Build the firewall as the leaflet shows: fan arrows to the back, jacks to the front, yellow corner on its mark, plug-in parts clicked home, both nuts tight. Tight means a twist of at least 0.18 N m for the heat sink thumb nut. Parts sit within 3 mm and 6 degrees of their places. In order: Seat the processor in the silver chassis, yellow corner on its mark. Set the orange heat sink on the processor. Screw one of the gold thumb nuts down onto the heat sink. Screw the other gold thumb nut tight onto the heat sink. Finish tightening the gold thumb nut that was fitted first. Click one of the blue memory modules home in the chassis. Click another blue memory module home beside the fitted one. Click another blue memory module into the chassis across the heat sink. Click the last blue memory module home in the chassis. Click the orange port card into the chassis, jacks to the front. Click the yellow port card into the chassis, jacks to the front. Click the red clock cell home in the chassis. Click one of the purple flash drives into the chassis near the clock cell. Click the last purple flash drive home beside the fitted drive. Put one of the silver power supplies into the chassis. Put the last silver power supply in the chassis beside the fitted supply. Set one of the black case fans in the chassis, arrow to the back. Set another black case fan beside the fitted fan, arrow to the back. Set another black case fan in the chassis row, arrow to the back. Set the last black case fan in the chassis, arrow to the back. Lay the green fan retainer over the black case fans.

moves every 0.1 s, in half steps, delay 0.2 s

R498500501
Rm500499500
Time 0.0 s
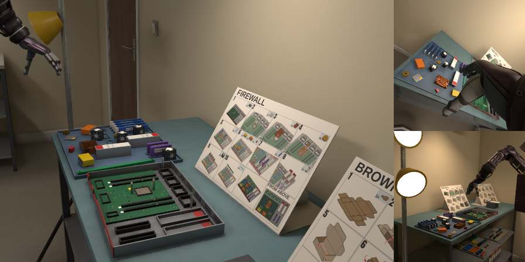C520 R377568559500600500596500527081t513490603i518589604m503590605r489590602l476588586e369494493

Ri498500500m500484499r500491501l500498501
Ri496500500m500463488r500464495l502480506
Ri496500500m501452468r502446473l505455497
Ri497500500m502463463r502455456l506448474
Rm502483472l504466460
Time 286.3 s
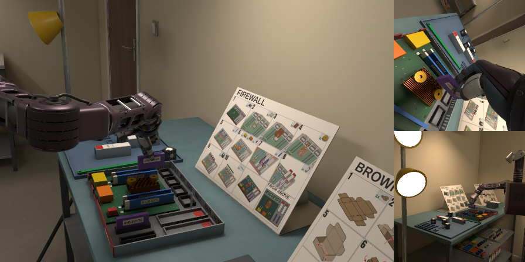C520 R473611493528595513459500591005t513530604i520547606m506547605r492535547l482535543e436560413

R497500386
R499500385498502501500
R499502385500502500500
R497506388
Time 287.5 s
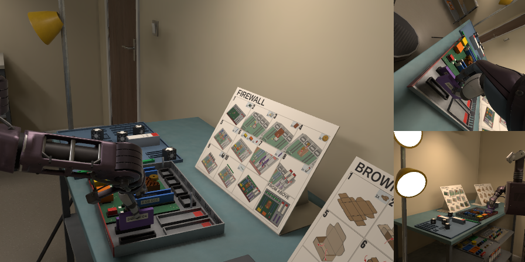C520 R471620435528595512461499592005t513530604i520547606m506547605r492535547l482535543e409561394

hold
Rt503515495r499501500
hold
hold
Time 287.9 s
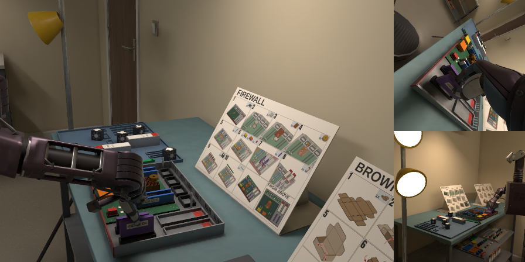C520 R471624435528595512461500592005t513530604i520547606m506547605r492535547l482535543e409562394

hold
hold
R500500506
hold
hold
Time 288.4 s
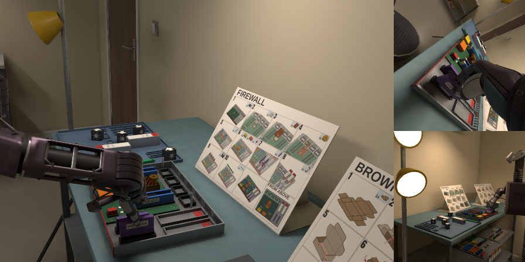C520 R471624435528595512461500592005t513529604i520547606m506547605r491536547l482535543e409562394

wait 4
R501500502
R501506502501500502500
R501510502503502503500
R501510504
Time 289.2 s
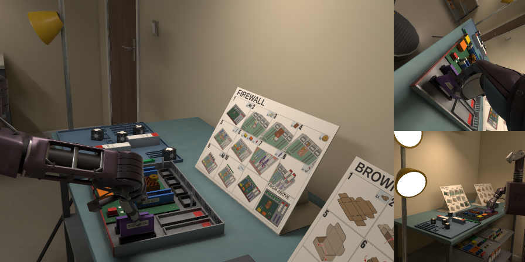C520 R471624436528595512461500592005t513529604i520547606m506547605r491536547l482535543e410562395

R501510504500500500500
R499512502
R499512502
R501512502
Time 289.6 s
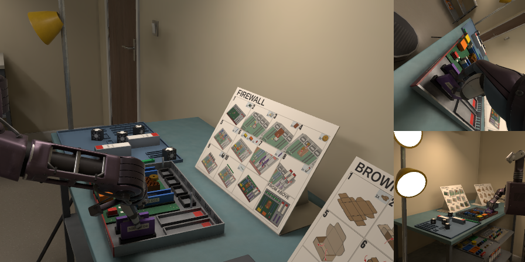C520 R472626436527595513462498592005t513529604i520547606m506547605r491536547l482535543e411563395

R502510501
R501498504
R503496503
hold
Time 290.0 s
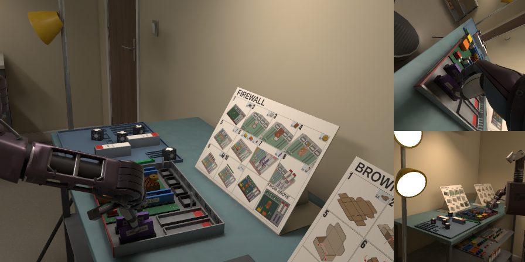C520 R471628435527595513462498592005t514529604i520547606m506547605r491536547l482535543e411563395

hold
hold
hold
R501502504
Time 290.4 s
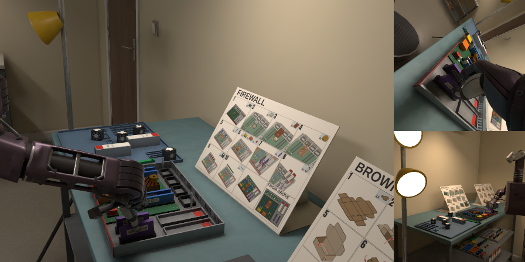C520 R471627435527595513462498592005t514529604i520547606m506547605r491536547l482535543e411563395

R503506503
R503510503
Rt501515495m499493497
hold
hold
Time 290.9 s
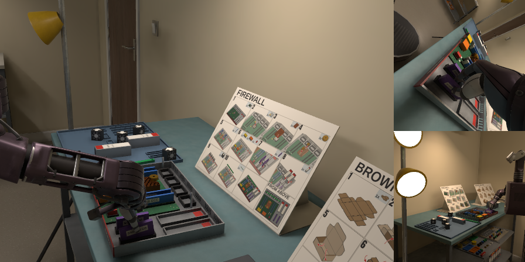C520 R471628435527595513462498592005t514529604i520547606m506547605r491536547l482535543e411563395

R503492503
R503480503
R503482503
hold
R497496503
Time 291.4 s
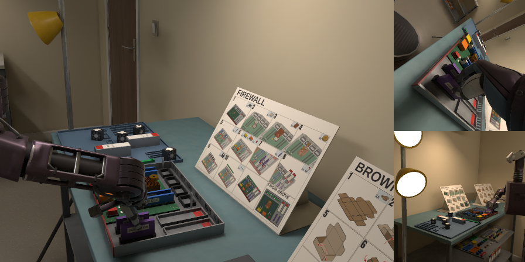C520 R472626435527595513462499592005t513529604i520547606m506547605r491536547l482535543e411563395

hold
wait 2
R499498502498500501500
R497498505497500503500
R497500505495500504500
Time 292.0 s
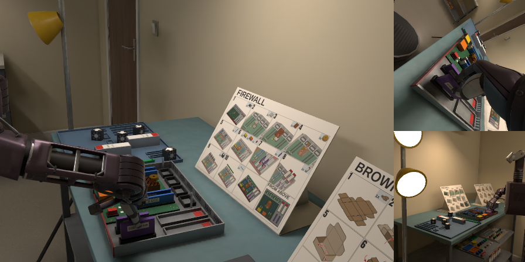C520 R472625436527595513462499592005t513529604i520547606m506547605r491536547l482535543e410562395

R497506505
R499510502
R498510501
R500510500
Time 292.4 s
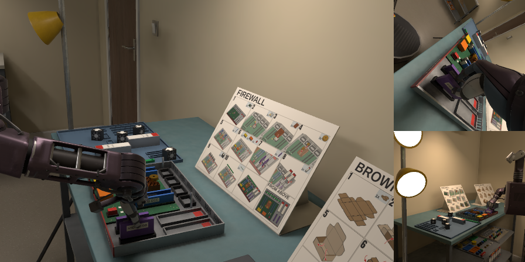C520 R471626436526596510462500592005t513529604i520547606m506547605r491536547l482535543e411562395

R499498502
hold
hold
R498500501
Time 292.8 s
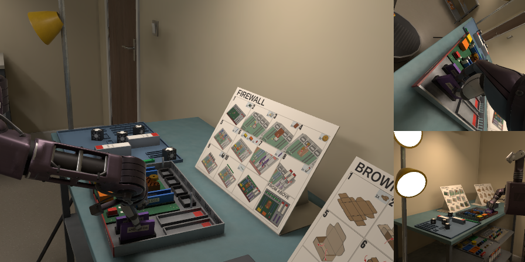C520 R471627436526596510462500592005t512529604i520547606m506547605r491536547l482535543e411562395

hold
hold
hold
R499504502
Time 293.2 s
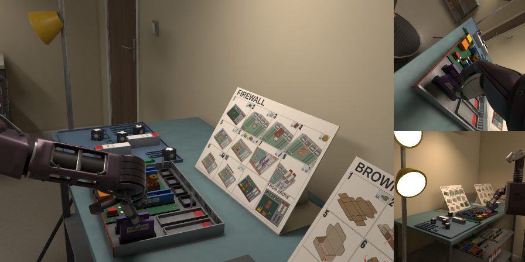C520 R471626436526596510462500592005t513529604i520547606m506547605r491536547l482535543e411562395

R499508502
R498512501
R496510501
R496508499
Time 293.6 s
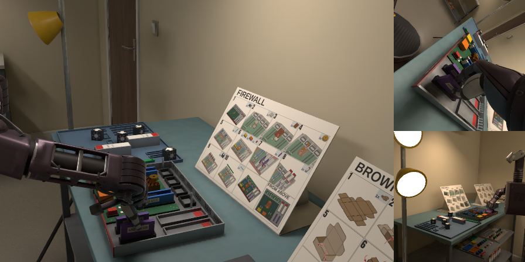C520 R471627436526596511462500592005t512529604i520547606m506547605r491536547l482535543e411562395

hold
Rt505516494i499493497
hold
R496504499
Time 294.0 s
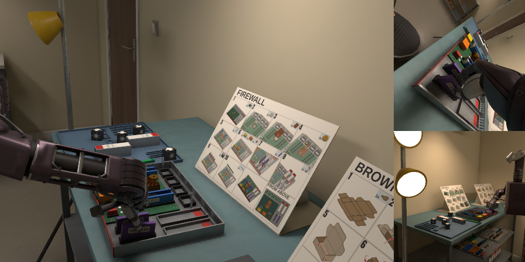C520 R472628436526596511462500592005t511529604i520547606m506547605r491536547l482535543e412563396

R496492499
R494480500
R496480501
R499488502
hold
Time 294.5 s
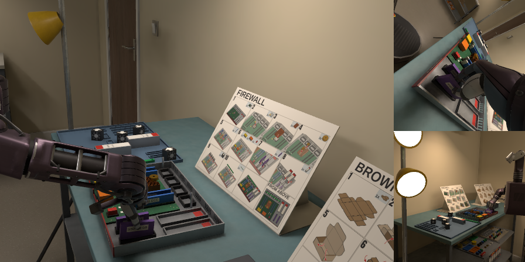C520 R471626436526596510462500592005t513529604i521547606m506547605r491536547l482535543e411562395

hold
R499498502
hold
hold
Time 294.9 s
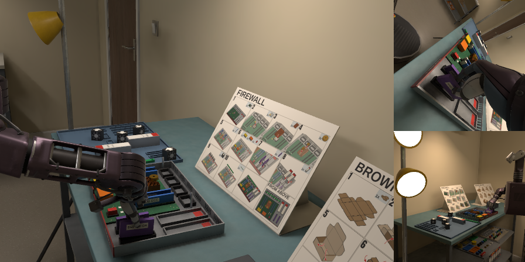C520 R471625436525596510462500592005t513529604i521547606m506547605r491536547l482535543e411562395

R501500502499500498500
R501500502502498493500
R501502502504496493500
R501506502503496495500
R501510502
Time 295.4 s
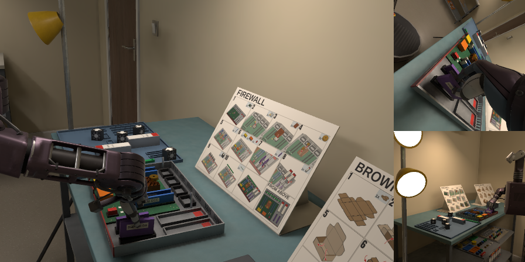C520 R471625436527596511461500592005t513529604i521547606m506547605r491536547l482535543e410562395

R501512502
R499510502
R499510502
R499510502
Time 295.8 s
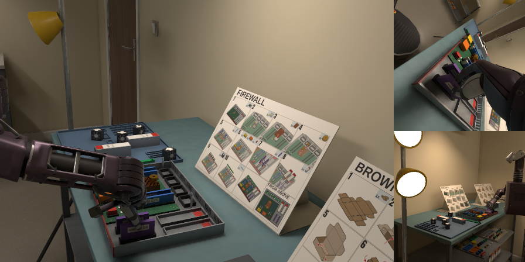C520 R472627436529595513460500592005t513529604i521547606m506547605r491536547l482535543e410563395

hold
hold
Rt504515495
hold
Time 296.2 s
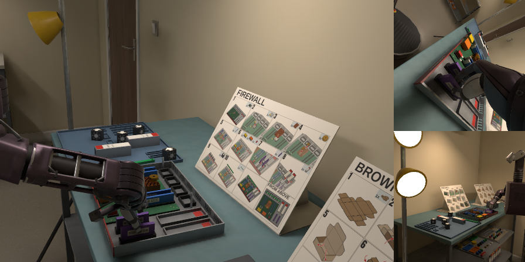C520 R472629436529595513460500592005t513529604i521547606m506547605r491536547l482535543e411564395

Rt505519493i498491497m499491496
R501506502t506531484i496484493m498485492r500500501l500500501
R501512502t508541473i494478489m498479487
R500518500t508541472i494478488m497479486
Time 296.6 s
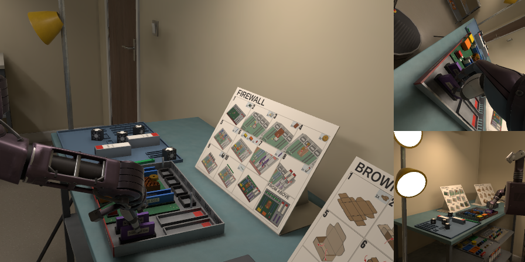C520 R471629436529595513460500592005t513530604i521547606m506547605r491536547l482535543e411564395

R502524499m497478486r500500499
R502522499i494478488m498479487l500500499
Rt507540473i494477488m498479487
hold
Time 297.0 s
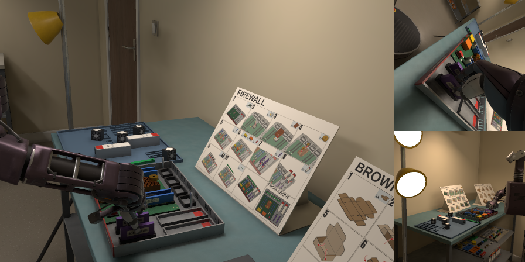C520 R471630436530595513460500592003t512531604i520547605m505546605r491536548l482535544e411564395

hold
R502512501t507538476i495478489m498481488
R502504501t505532482i495482491m499484491
R502498501t504528487i496484493m499486493
R501492504t503524489i497486494m499488494
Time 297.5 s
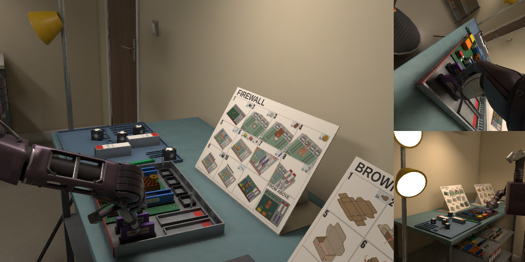C520 R471629436530595513460500592003t512531604i520547606m506547605r491536547l481535543e411564395

R501492502t502522491i495487495m500489495
Rt501520492i494488495m501490495
Rt500519493i496488495m499490495
Rt500517493i498488495
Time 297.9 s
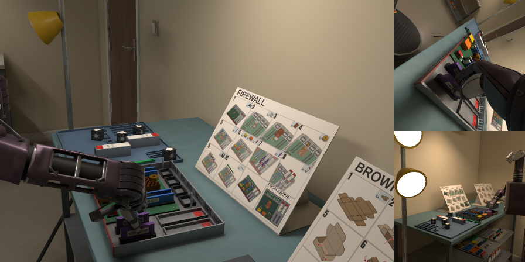C520 R472629436529595513460500592005t514530604i520548606m505547606r491536547l481535543e411564395

Ri498489495m499491495
Rt500509497i499494498m500495498
R501496502t501500500i499500500m501500500
Rt500498500i499502500m501502500
Rt500496500i500504500m500504500
R499486502t499491500i499510499m500509499r500500501l500500501
R499466504t499493500i500508499r500497503l501498502
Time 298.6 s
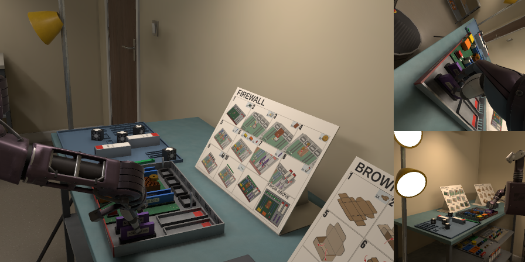C520 R472628436529595513460500592008t514528605i520549606m505549606r491536547l481535543e411564395

R496456516t499491500i500509499m500509499r500498505l501498504
R494456535t500487500i500514500m500514500r500499503l500499503
R492466563i500512500r500500502l500500502
R491476586i500508500r500500502l500500504
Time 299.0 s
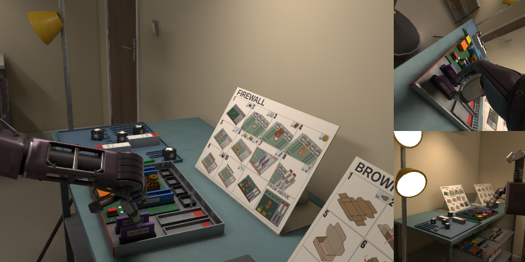C520 R471623436529595512460500592025t513520605i520558605m505558605r491533550l482533545e410562395

R490486603
R488492610r500500502l501499502
R486496613500500500500r500500502l501500501
R486500613
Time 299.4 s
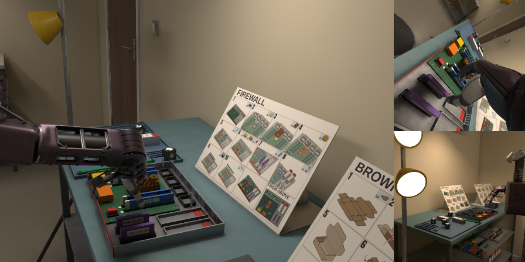C520 R470618452529595512460501592047t513510605i520569605m505569605r491534553l482533549e413559396

R486500613r500500502
R487500615
R486500613
R484500613
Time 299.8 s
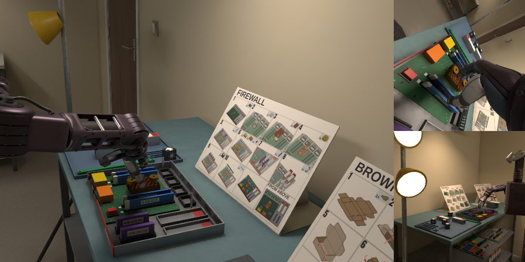C520 R468617474529595512460501592048t513509605i520570605m505570605r492533555l482533550e423558402

R484500613
R486498613
R486498611
R486500611
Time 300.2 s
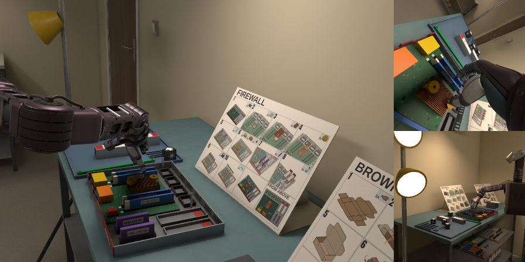C520 R465617497529595512460501592048t513509605i520570605m505570605r492533556l482533550e437561414

R486500611500500500500
R486498613
R486498613
R486500611e531516603
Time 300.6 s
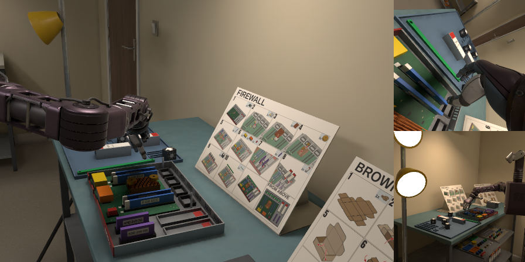C520 R463618520529595512460501592048t513509605i520570605m505570605r492533556l482533550e448567430

R484500612e525508601
R485498609
R486500611
R486502611
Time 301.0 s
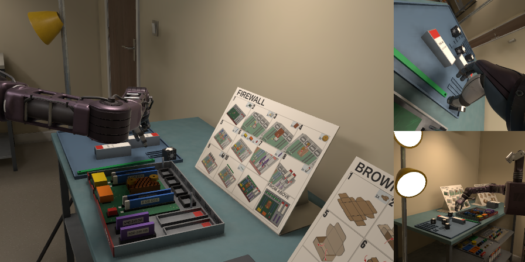C520 R461617543528595512460501592048t513509605i520570605m505570605r492533556l482533550e456570451

R485506607
R485512601
R488520583
R492530557
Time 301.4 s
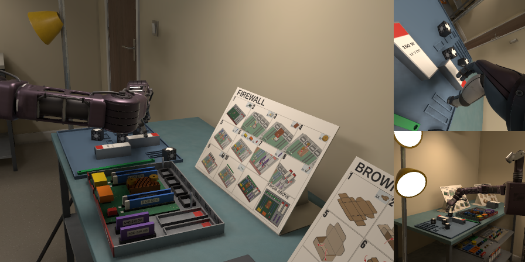C520 R458618565528595512460501591048t513509605i520570605m505570605r492533556l482533550e456573474

R495528531
hold
hold
hold
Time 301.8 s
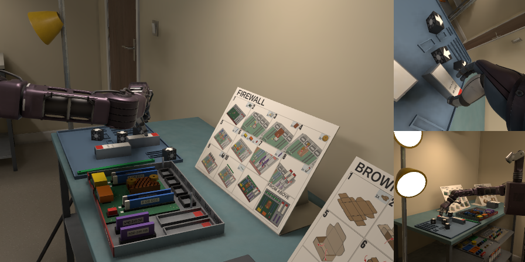C520 R457623578528595512460501592048t513509605i520570605m505570605r492533556l482533550e453576487

hold
hold
R497500497
hold
hold
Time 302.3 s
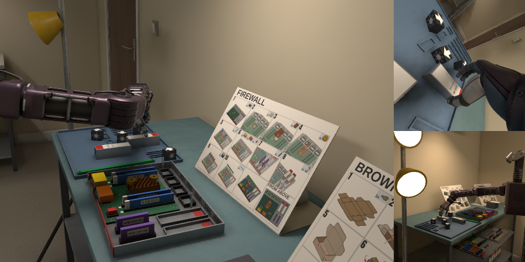C520 R457624579529595512460500592048t513509605i520570605m505570605r492533556l482533550e453576487

hold
R494502502
R490506503501498502500
R492516500
R496522499500500500500
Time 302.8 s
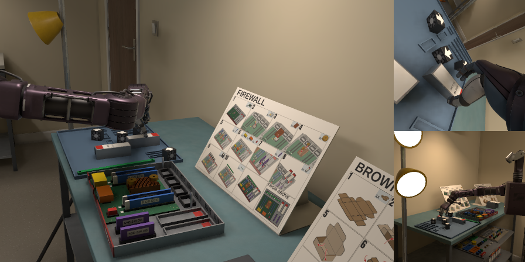C520 R457624578529595512460500591048t513509605i520570605m505570605r492533556l482533550e453576487

R498520499
R498512501
R498506501
hold
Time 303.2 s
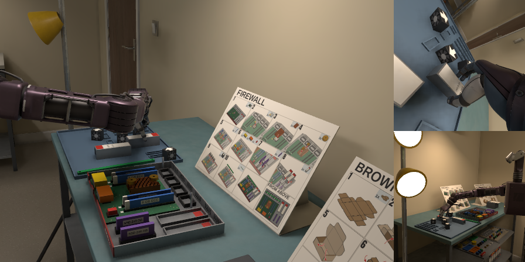C520 R456628579528595512459500591048t513509605i520570605m505570605r492533556l482533550e453578487

hold
Rt500505500i500495500m500495500
hold
Rt500505500i500495500m500495500
Rt500504500i500495500m500495500
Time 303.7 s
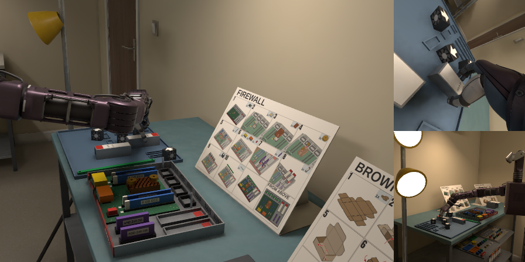C520 R456629579528595512459500591047t513510605i520569605m505569606r492533556l482533550e453579487

Rt500504500i500495500m500494500
Rt500504500i500499500m500500499
Rt500504500i500501500
Rt500503499i500497499m500496499
